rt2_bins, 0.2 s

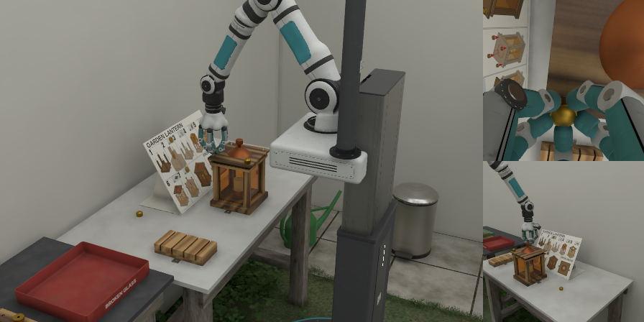R 507 -59 235, 0 0 -100, -70 71 0, 19, tips 0 -17 145, 17 -6 145, 10 14 144, -10 14 144, -16 -5 145. Base. Camera -486 1676 1073, 41 -81 -41, -89 -45 -1

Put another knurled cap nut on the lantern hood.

0 128 128 124 128 128 128 249 128 128 128 128 128 128 128 128 128 128 128 128 128 128 128 128 128 128
